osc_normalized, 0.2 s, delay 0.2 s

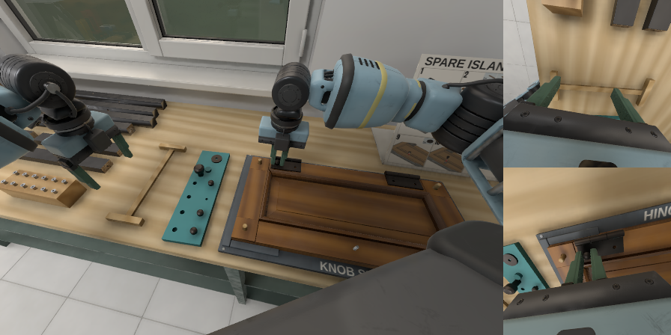R 530 -200 58, 2 2 -100, -47 -88 -3, 14. L 594 211 94, 1 0 -100, 82 -58 0, 95. Base. Head -17 49. Camera 205 -23 438, 63 -20 -75, -30 -96 0

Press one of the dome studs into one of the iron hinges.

[0.000, -0.001, -0.032, 0.000, 0.000, 0.000, 1.00, 0.000, 0.000, 0.000, 0.000, 0.000, 0.000, -0.72, 0.000, 0.000, 0.000, 0.000, 0.000]
